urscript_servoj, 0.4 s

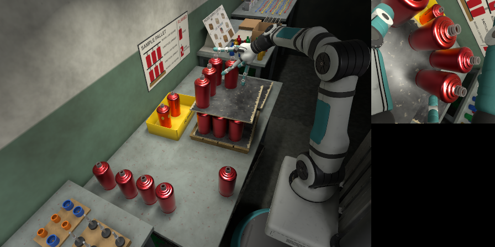R joints 56 10 98 49 53 10, 524 -412 460, 73 0 -68, 1 -100 0, 154, tips 0 -86 147, 109 -35 133, 50 70 147, -49 68 147, -112 -36 130. Torso joints 590. Base. Camera 209 583 1040, 38 -62 -69, -89 -46 -8
servoj([0.9759, 0.1782, 1.7030, 0.8630, 0.9316, 0.1686])
rq_move(6)
set_thumb([0.000, -0.086, 0.147])
set_index([0.109, -0.035, 0.133])
set_middle([0.050, 0.070, 0.147])
set_ring([-0.049, 0.068, 0.147])
set_little([-0.112, -0.036, 0.130])
set_torso([0.590])
set_base([0.000, 0.000, 0.0000])

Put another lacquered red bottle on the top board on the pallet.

servoj([0.8681, 0.0293, 1.9511, 0.9450, 0.8635, 0.0715])
rq_move(0)
set_thumb([0.000, -0.089, 0.147])
set_index([0.113, -0.037, 0.128])
set_middle([0.052, 0.072, 0.147])
set_ring([-0.052, 0.071, 0.146])
set_little([-0.113, -0.037, 0.129])
